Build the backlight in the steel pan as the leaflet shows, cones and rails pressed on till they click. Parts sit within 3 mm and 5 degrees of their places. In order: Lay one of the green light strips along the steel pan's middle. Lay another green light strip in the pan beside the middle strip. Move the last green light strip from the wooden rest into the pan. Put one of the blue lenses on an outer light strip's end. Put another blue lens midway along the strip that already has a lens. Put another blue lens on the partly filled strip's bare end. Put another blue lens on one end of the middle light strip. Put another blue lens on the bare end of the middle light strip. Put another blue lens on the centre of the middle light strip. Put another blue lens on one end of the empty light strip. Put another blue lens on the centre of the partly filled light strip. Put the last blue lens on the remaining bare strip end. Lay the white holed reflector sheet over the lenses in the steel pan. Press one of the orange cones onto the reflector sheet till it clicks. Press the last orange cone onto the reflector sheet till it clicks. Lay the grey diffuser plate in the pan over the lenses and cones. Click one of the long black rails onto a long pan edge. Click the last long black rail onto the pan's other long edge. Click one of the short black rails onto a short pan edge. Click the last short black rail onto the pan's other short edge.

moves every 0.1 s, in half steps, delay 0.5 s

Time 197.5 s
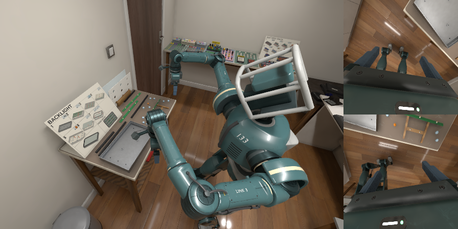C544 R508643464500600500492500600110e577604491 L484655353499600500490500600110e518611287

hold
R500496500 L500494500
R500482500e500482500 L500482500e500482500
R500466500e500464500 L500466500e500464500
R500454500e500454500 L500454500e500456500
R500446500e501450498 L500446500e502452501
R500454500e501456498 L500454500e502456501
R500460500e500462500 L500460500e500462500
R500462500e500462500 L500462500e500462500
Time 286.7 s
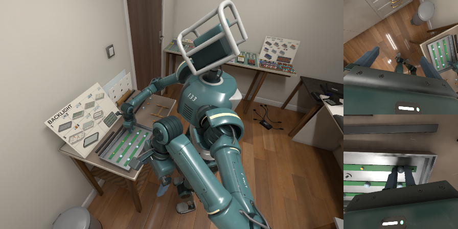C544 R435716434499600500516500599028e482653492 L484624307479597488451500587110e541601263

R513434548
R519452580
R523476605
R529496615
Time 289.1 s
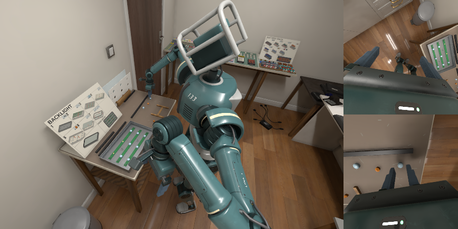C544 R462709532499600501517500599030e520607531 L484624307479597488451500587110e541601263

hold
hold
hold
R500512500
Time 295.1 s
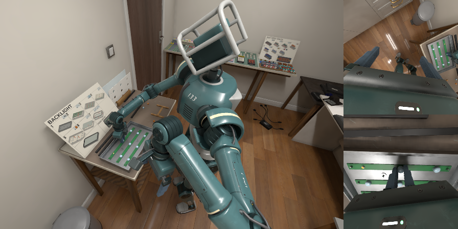C544 R425716411501600500516500599016e471654468 L484624307479597488451500587110e541601263

hold
hold
hold
R500484500
R500456500
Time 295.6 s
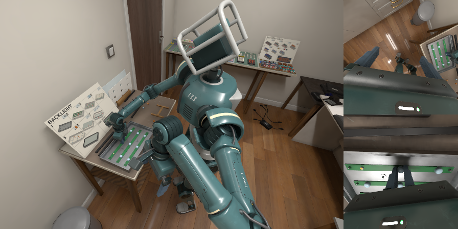C544 R425716411501600500516500599017e472654468 L484624307479597488451500587110e541601263

R504438518
R513438552
R521454588500502500500
R528480610e533482604
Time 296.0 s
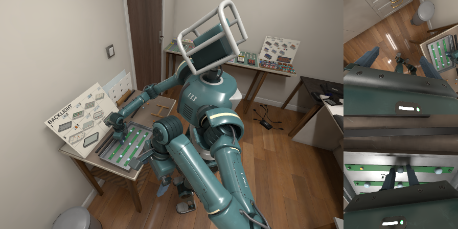C544 R425715411501600500516500599030e471654469 L484624307479597488451500587110e541601263

R531496621
R530500622
R530500622
R530500622
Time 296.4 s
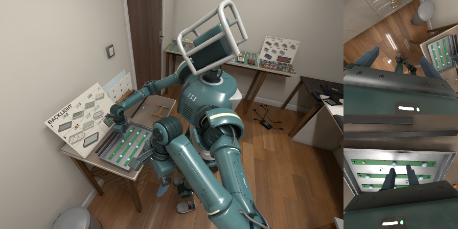C544 R428702421500600500517500599030e473650481 L484625307479597488451500587110e541601263

R532502623
R531502621
R531500621
R531500625
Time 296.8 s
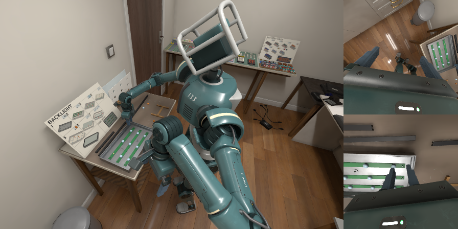C544 R435701448500600500517500599030e485645503 L484624307479597488451500587110e541601263

R529504620
R528512610
R522526582
R512540545
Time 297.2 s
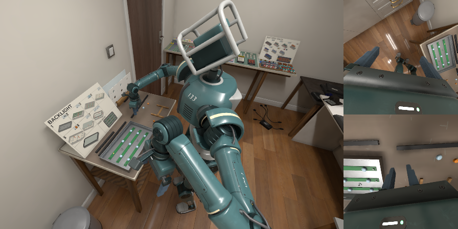C544 R444701478500600500517500599030e500634520 L484624307479597488451500587110e541601263

R505542516
R501526503
R500512500
hold
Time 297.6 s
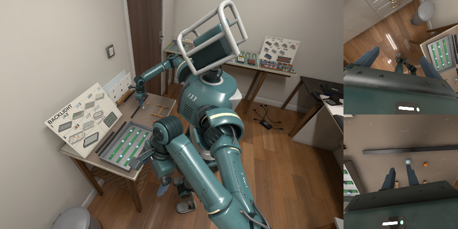C544 R449705498500600500517500599030e512622527 L484624307479597488451500587110e541601263

R500502500
hold
hold
hold
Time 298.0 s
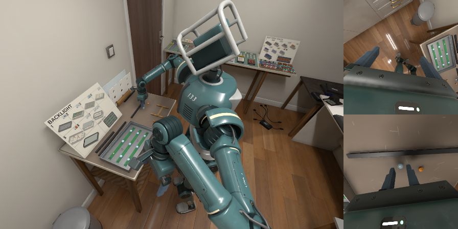C544 R450710499500600500517500599030e511624527 L484624307479597488451500587110e541601263

R500512500
R501522498
R501524498500498500500
R501522498
R500518500499500502500
R502512501
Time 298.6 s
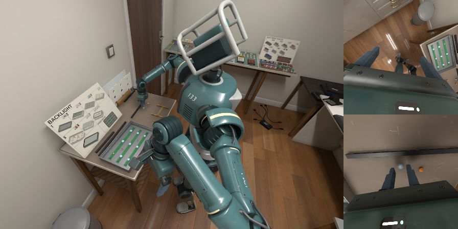C544 R450711499500600500517500599030e511625527 L484624307479597488451500587110e541601263

R502506501
hold
hold
hold
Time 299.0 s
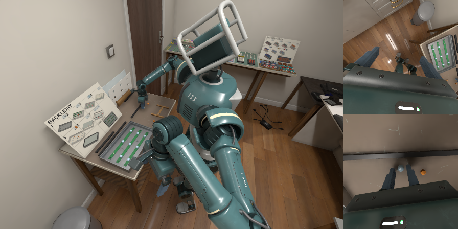C544 R450716499500600500516500599030e511628526 L484624307479597488451500587110e541601263

R498500499500500500483
hold
hold
hold
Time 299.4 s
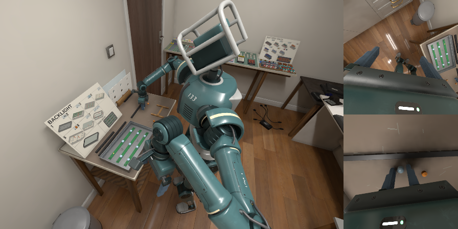C544 R450717499499600500517500599030e511628526 L484624307479597488451500587110e541601263

hold
hold
R500470500
R499440497
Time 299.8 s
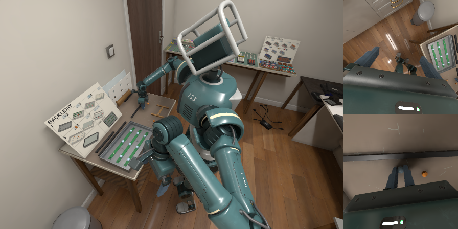C544 R450717499499600500517500599016e511628526 L484624307479597488451500587110e541601263

R493426476
R484430444
R473456413e461528479
R468484390e441554462
R464498381
R464502379
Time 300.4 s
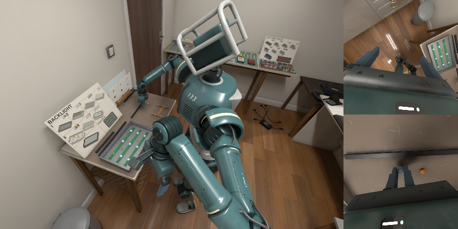C544 R449707497499600500516500599016e512624527 L484624307479597488451500587110e541601263

R465502382
R466500380
R466500380
R467500383
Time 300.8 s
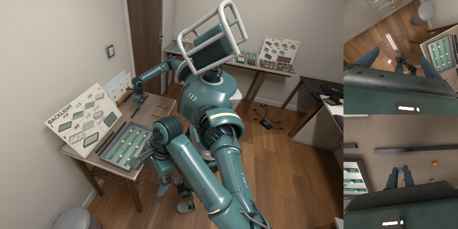C544 R442701475500600500516500599016e500633520 L484625307479597488451500587110e541601263

R467500383
R465500382e443514402
R465500382
R466500380
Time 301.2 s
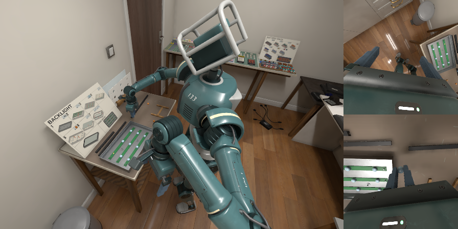C544 R435701452500600500516500599016e485645503 L484624307479597488451500587110e541601263

R468500381
R467500383
R469502388
R471506401
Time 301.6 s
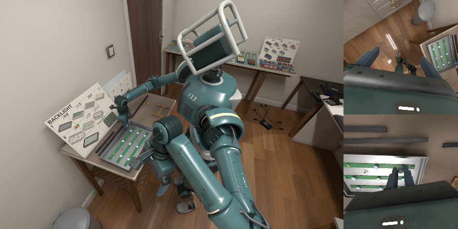C544 R427701427500600500517500599016e472649481 L484624307479597488451500587110e541601263

R481518433
R488530462
R493528487
R499518497
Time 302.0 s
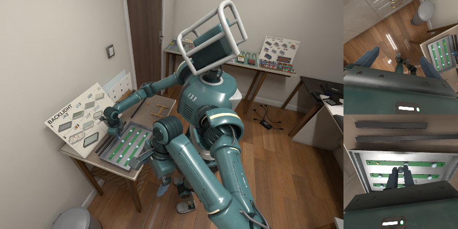C544 R419702401501600500517500599016e465647456 L484624307479597488451500587110e541601263

R500510500
hold
hold
hold
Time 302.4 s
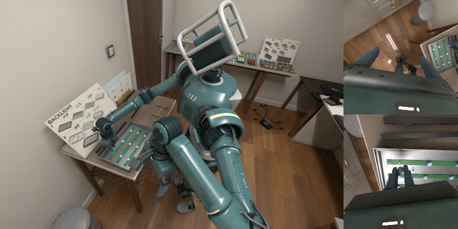C544 R415707388500600500517500599016e465646443 L484624307479597488451500587110e541601263

hold
R502516501
R502530501
R500532500
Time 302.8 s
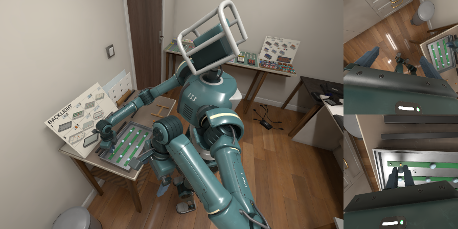C544 R415708388500600500517500599016e465646443 L484624307479597488451500587110e541601263

R500526500
R500520500
R500516500
hold
hold
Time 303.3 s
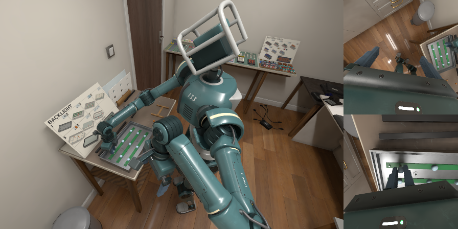C544 R415713388500600500517500599016e466647442 L484624307479597488451500587110e541601263

hold
R500500500500500500512
hold
hold
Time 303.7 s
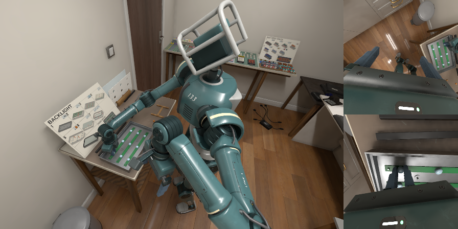C544 R415716388500600500517500599016e467648440 L484624307479597488451500587110e541601263

hold
R500484500
R500458500e487484516
R496434516500506500500
R494422545500516500500
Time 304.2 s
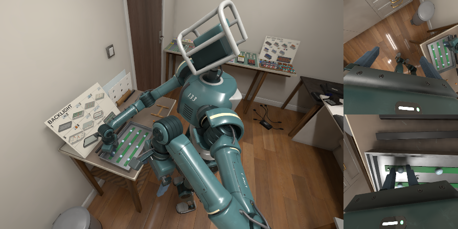C544 R415716388500600500517500599028e467648440 L484624307479597488451500587110e541601263

R491432577499528502500
R488448600499538502500
R488462616499542502500
R489466619497544501500
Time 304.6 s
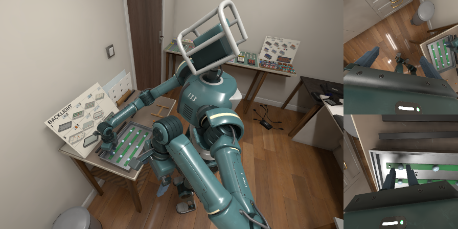C544 R415706391500600500520500598028e465646444 L484625307479597488451500587110e541601263

R488468616497544501500e515492592
R486468617499544502500
R486466617499542502500
R487466618499544502500
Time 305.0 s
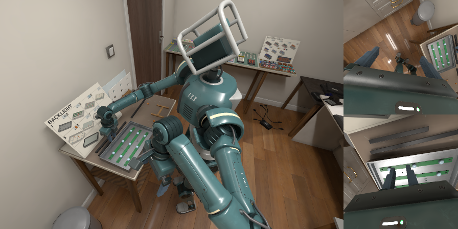C544 R413694413497600499546502589028e465646464 L484625307479597488451500587110e541601263

R487466618499544502500
R488468616499542502500
R488466616499542502500
R487466618499544502500e525472556
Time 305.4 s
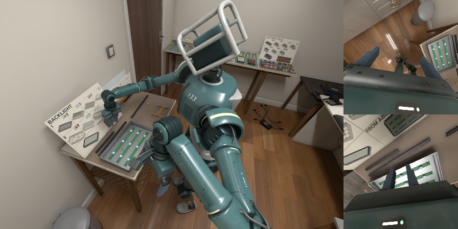C544 R411687439495600499573504568028e470644483 L484624307479597488451500587110e541601263

R487468618499544502500
R487466618499542502500
R487464618499542502500
R488466616499542502500
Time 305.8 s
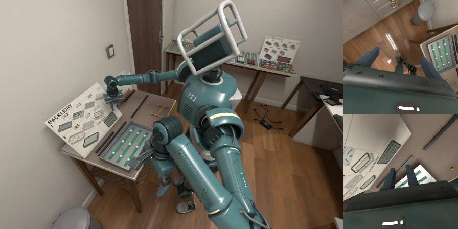C544 R409680461493600499589506545028e476641497 L484624307479597488451500587110e541601263

R487466618501544503500
R488466616501542503500
R487466613499542502500
R488468607499540502500
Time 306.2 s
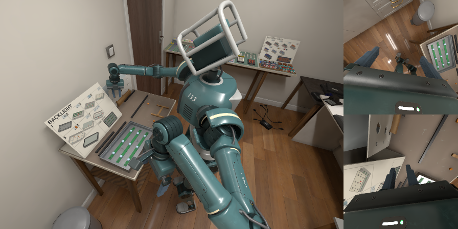C544 R407672487492600500599508514028e481635506 L484624307479597488451500587110e541601263

R491484586501530503500
R493508555501520503500
R496520529502512501500
R497518510
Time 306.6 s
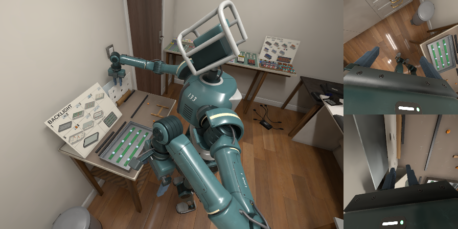C544 R405665513491600502598509481028e482629510 L484624307479597488451500587110e541601263

R499510502
R501506498
hold
hold
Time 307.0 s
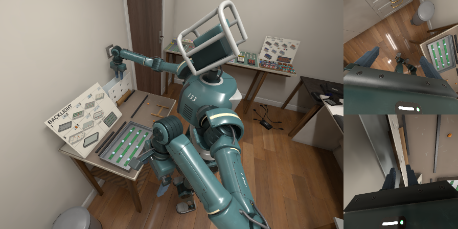C544 R404664527490599503593510464028e481626510 L484624307479597488451500587110e541601263

hold
R500512500
R499526502
R499532502
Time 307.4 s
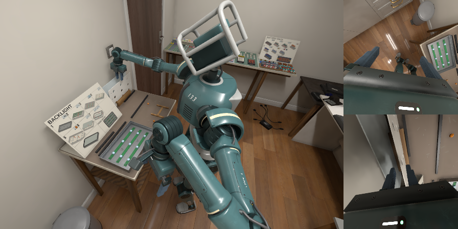C544 R404666527490599504593511464028e481627510 L484624307479597488451500587110e541601263

R500530500499500502500e504504505
R500524500
R502518501
R500510500
hold
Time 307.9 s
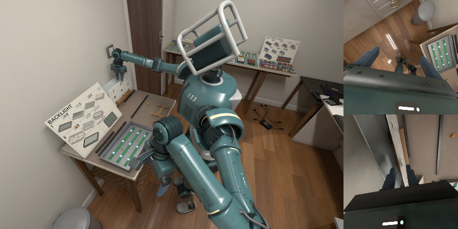C544 R404670527490599504593511464028e481628509 L484624307479597488451500587110e541601263

hold
hold
R500500500498500499472
hold
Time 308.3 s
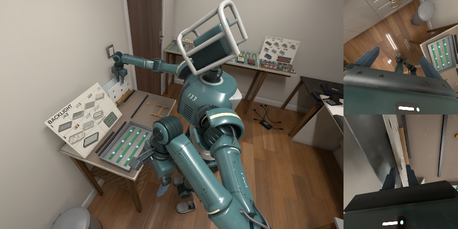C544 R404675527489599504593511464028e482629510 L484624307479597488451500587110e541601263

hold
hold
hold
hold
hold
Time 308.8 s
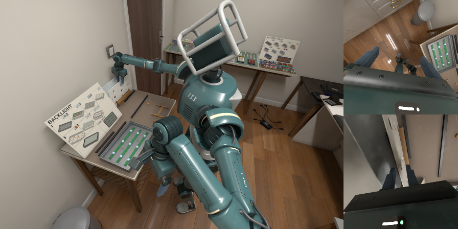C544 R404675527490599503593511464020e482629510 L484624307479597488451500587110e541601263

hold
R500484500
R500468500
R501448498
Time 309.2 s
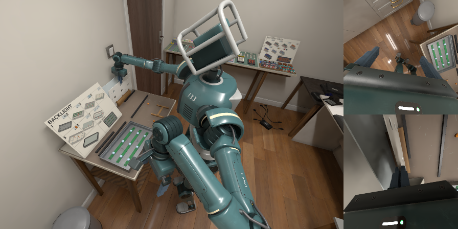C544 R404674527490600502593510464002e481629509 L483624307479597488451500587110e541601263

R501428498
R499428502503500506500
R499436502
R517452493
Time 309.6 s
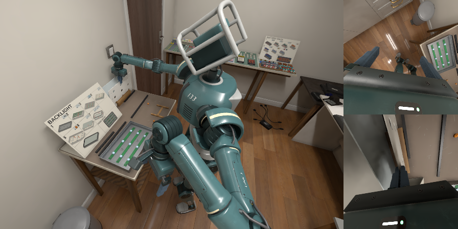C544 R404674527493600502593507464002e481628509 L483625308479597488451500587110e541601263

R540470485
R552490482
R551506482499500502500
R532510487
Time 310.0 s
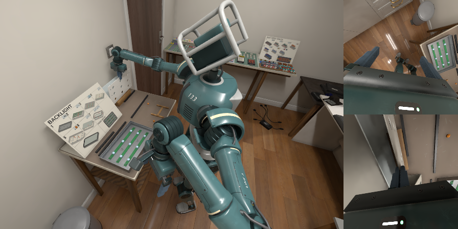C544 R405661526491600503593509464001e481623510 L484624307479597488451500587110e541601263

hold
hold
hold
hold
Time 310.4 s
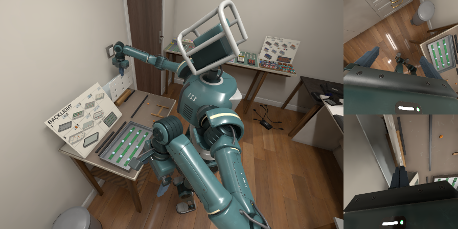C544 R413656523490599504593511464001e491625517 L484624307479597488451500587110e541601263

hold
hold
R499500502
hold
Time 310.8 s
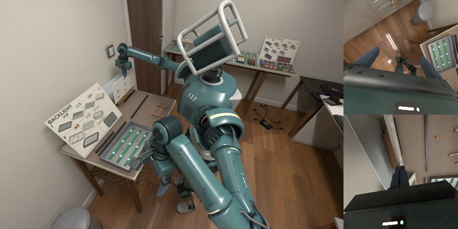C544 R415657522489599503593511464001e492626518 L484625307479597488451500587110e541601263

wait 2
B496500499
B485500496
B471500493
L506498501499500502500 B457500490
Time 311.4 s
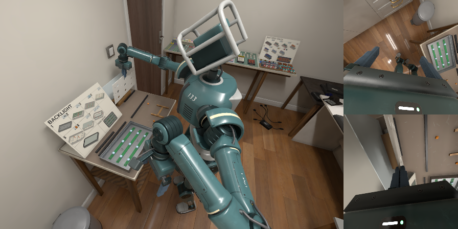C544 R415657522490599503593511464001e492626518 L484624307479597488451500587110e541601263

B447499487
B442499485
B443500486
B450500488
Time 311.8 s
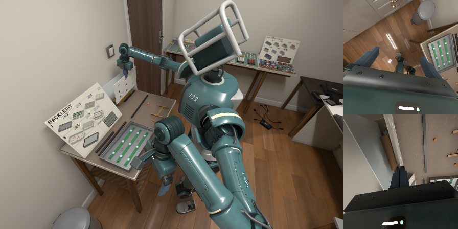C544 R425657525490599503592511463001e500626520 L490625309479597488452500588110e546601264

B459500490
L498500499 B472499492
B487500496
hold
